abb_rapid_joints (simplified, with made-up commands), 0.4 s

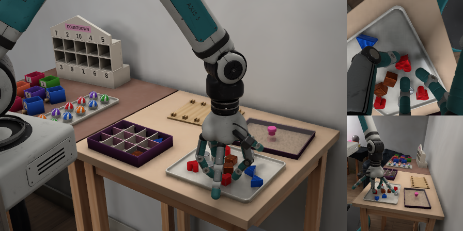R joints 43 31 116 0 32 -129, 400 -318 36, 0 0 -100, 8 100 0, 37, tips 0 -26 147, 113 -36 129, 15 21 147, -16 21 146, -113 -36 129. Torso joints 661. Camera -480 -670 613, 80 43 -42, 46 -89 -4
MoveAbsJ [43.1,31.3,116.5,0.1,32.4,-128.6], v10, fine, tool0;
g_MoveTo 36.8;
Set_thumb [0.0,-26.5,146.9];
Set_index [112.8,-36.4,129.0];
Set_middle [15.4,21.2,147.0];
Set_ring [-15.8,21.3,146.5];
Set_little [-112.9,-36.4,129.2];
Set_torso [661.3];

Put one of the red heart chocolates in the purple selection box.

MoveAbsJ [43.0,32.2,116.4,0.1,31.5,-128.4], v20, fine, tool0;
g_MoveTo 22.6;
Set_thumb [0.0,-17.7,147.0];
Set_index [112.9,-36.4,128.9];
Set_middle [10.1,14.6,147.1];
Set_ring [-12.0,16.2,146.5];
Set_little [-112.9,-36.3,129.4];
